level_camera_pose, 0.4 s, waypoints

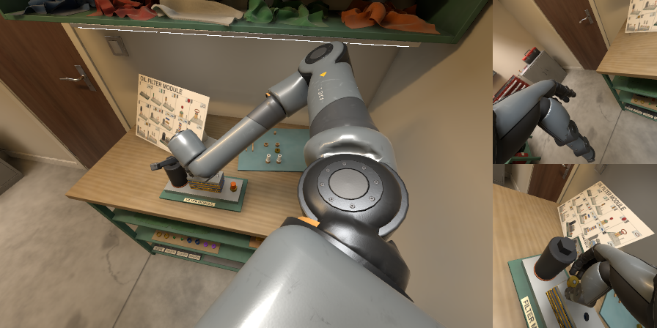R -199 506 429, 0 100 1, -36 0 93, 25, tips 16 25 123, 25 66 124, 6 68 125, -13 40 59. L -548 370 47, 0 100 0, 74 0 -67, 96, tips 17 13 122, 29 -106 123, 6 -107 125, -18 -107 121. Base. Head -48 48. Camera 625, 0 74 67, 100 0 0
R450626357500600501464500593025t500500500i500500500m500500500r500500500 L363592262500600500574500433096t500500500i500500500m500500500r500500500 B500500500 E500500

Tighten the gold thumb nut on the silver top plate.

R450626357500600500460500592026r500500507 L363593262 B500500501 E502500
